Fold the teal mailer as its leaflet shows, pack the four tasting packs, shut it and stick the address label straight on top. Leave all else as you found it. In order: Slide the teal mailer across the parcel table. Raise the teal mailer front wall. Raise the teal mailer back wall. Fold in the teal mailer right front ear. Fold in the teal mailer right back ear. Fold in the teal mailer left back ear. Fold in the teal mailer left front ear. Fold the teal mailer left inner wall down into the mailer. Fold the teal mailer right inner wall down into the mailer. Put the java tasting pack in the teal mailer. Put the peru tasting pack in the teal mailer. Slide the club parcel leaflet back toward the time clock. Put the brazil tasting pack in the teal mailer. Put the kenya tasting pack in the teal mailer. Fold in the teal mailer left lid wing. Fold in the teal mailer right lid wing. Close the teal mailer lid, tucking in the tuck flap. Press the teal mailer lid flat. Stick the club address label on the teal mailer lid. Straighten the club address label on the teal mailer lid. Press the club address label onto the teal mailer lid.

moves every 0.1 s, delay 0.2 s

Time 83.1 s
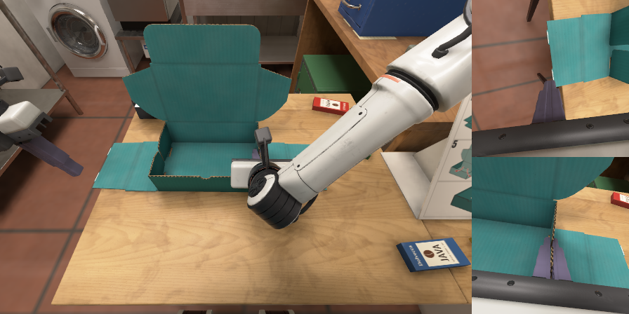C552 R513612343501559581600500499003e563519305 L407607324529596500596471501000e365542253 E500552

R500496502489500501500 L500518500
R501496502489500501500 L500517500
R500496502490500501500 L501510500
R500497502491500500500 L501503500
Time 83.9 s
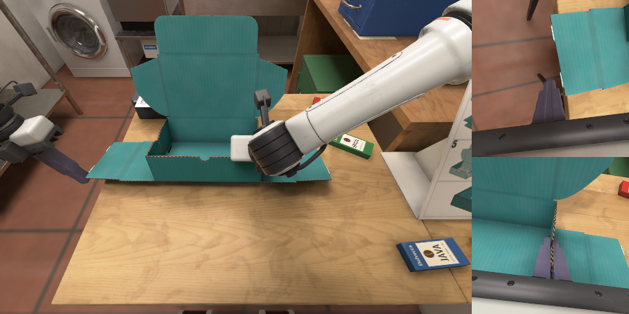C552 R513609345500577564600500499003e571510302 L408615324529596500596471501000e365544253 E500552

R500502499504500500500 L521501500500500497500
R500504498508500500500 L522498501500500496530
R496505497510500500500 L523486503500501493500
R493505497509500500500 L524475506500502491540e502496507
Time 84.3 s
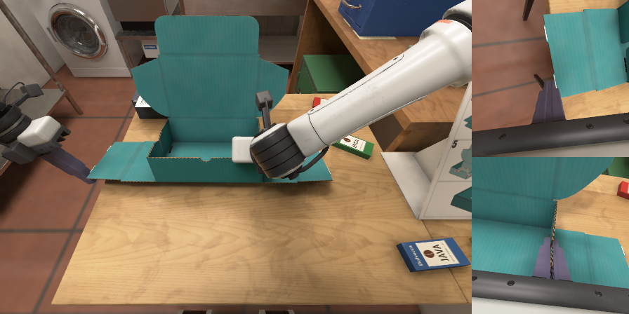C552 R514610345500574567600500499003e571511302 L412615324532595500595468501000e366545254 E500552

R491505496508501500500 L525472510500502491540e503495510
R492505497507500501500 L523474513500501491540
R497502499505499501500 L521476512500500490540
L524477512500500488540
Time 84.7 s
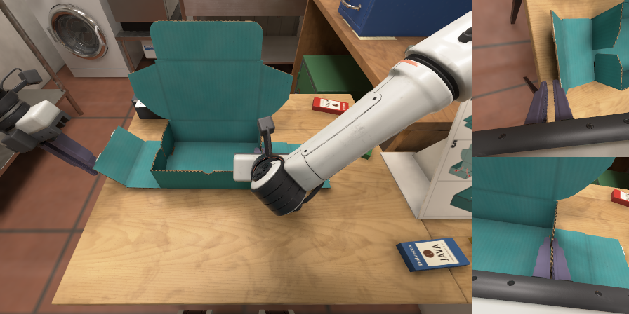C552 R514612344501563578600500499003e565517305 L420606327541591500591459501023e366543256 E500552

L528483509500500485523
R496500499500498501500 L532488506501500484500
L533491504501499486500
L534493502500499489493
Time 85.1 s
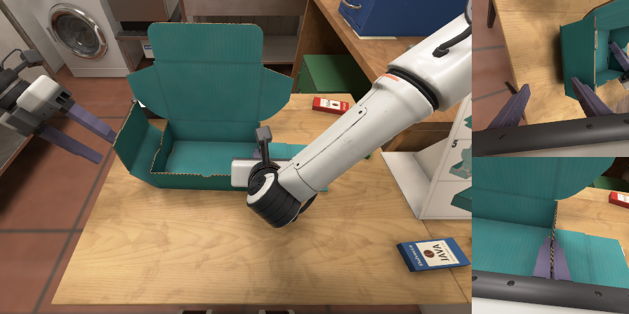C552 R514612344502559581600500497003e563519305 L431596331557582499582443501084e368544261 E500552

L534497500500500492500
L534500500500500494485
L531503500
R500500500 L527506500500500501500
